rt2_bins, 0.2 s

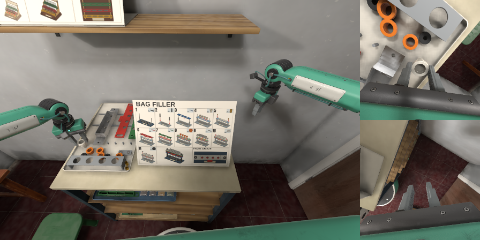R 616 -417 158, 1 0 -100, 53 -85 0, 27. L 587 441 51, 0 0 -100, -29 96 0, 35. Base. Camera 136 -7 630, 69 -6 -72, -8 -100 0

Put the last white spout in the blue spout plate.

0 128 128 128 128 128 128 192 128 128 128 128 128 128 255 128 128 128
